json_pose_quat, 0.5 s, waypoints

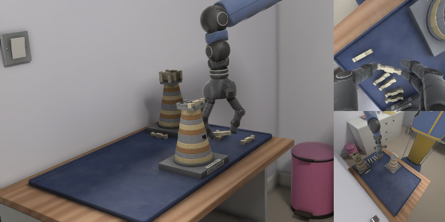R 655 -257 56, -1 0 -100, 63 78 -1, 61, tips 0 -43 177, 15 39 178, -15 43 178. Base. Camera -23 945 515, 58 -77 -27, -81 -58 -7
{"arm": {"position": [0.655, -0.257, 0.056], "rotation": [0.003, -0.335, -0.942, 0.004], "gripper": 0.061, "thumb": [0.000, -0.043, 0.177], "index": [0.015, 0.039, 0.178], "middle": [-0.015, 0.043, 0.178]}, "base": [0.000, 0.000, 0.000]}

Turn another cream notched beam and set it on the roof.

{"arm": {"position": [0.666, -0.252, 0.056], "rotation": [0.065, -0.467, -0.881, -0.046], "gripper": 0.058, "thumb": [0.000, -0.040, 0.177], "index": [0.015, 0.040, 0.178], "middle": [-0.015, 0.040, 0.178]}}
